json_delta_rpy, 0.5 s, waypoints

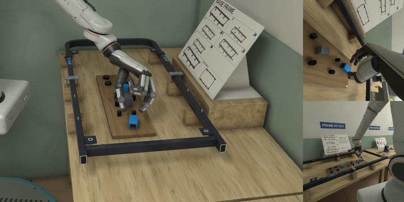R 604 -21 78, 1 -49 -87, 100 3 0, 38, tips 21 36 177, 33 96 178, 9 96 178, -14 57 94, -31 56 85. Base. Camera 671 -1317 764, 0 89 -45, 100 3 6

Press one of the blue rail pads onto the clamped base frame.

{"arm": {"position": {"x": 0.8, "y": -10.7, "z": -27.3}, "rotation": {"roll": -1.0, "pitch": 0.6, "yaw": 1.0}, "thumb": {"thumb_x": 0.1, "thumb_y": 0.7, "thumb_z": -0.5}, "index": {"index_x": 0.0, "index_y": 0.2, "index_z": 0.0}, "middle": {"middle_x": 0.0, "middle_y": 0.2, "middle_z": 0.1}, "little": {"little_x": 0.3, "little_y": 0.0, "little_z": 0.1}}, "base": {"forward": -0.1, "left": 0.0, "turn_left": 0.0}}
